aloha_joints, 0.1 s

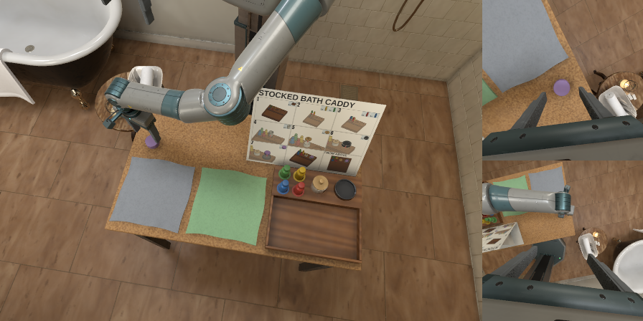R joints 114 44 -84 134 -62 93 -87, 390 -178 1301, 0 0 -100, 0 -100 0, 128. L joints 69 -6 -101 73 73 -76 82, 538 -151 877, -2 1 -100, 0 -100 -1, 82. Torso joints 871. Base. Camera 824 390 1858, -34 -17 -92, -49 87 2
[1.209, -0.096, -1.764, 1.267, 1.276, -1.331, 1.439, 0.64, 1.998, 0.759, -1.469, 2.347, -1.074, 1.631, -1.522, 1.00, 0.871, 0.000, 0.000, 0.000]

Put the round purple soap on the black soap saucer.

[1.171, -0.109, -1.781, 1.220, 1.241, -1.293, 1.421, 0.64, 1.997, 0.760, -1.469, 2.347, -1.074, 1.630, -1.522, 1.00, 0.871, 0.000, 0.000, 0.000]
